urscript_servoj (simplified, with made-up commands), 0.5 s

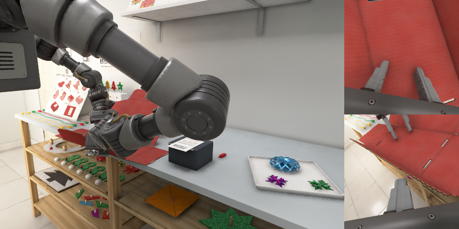R joints 42 50 -110 128 24 -32 -132, 360 -100 851, 49 69 -53, 75 -65 -15, 0. L joints 84 13 -128 73 -31 29 -138, 527 65 818, -23 -44 -87, -88 47 0, 49. Torso joints 785. Base. Camera -158 -707 1149, 83 51 -22, 52 -85 1
right: servoj([0.7313, 0.8691, -1.9113, 2.2328, 0.4216, -0.5538, -2.2988])
right: rq_move(255)
left: servoj([1.4747, 0.2213, -2.2378, 1.2764, -0.5391, 0.5025, -2.4121])
left: rq_move(140)
set_torso([0.785])
set_base([0.000, 0.000, 0.0000])

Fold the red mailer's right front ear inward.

right: servoj([0.9099, 0.9435, -1.9897, 2.2429, 0.0879, -0.5350, -2.2876])
left: servoj([1.4643, 0.2196, -2.2403, 1.2725, -0.5357, 0.4999, -2.4153])
left: rq_move(139)
set_base([0.000, 0.000, -0.0001])
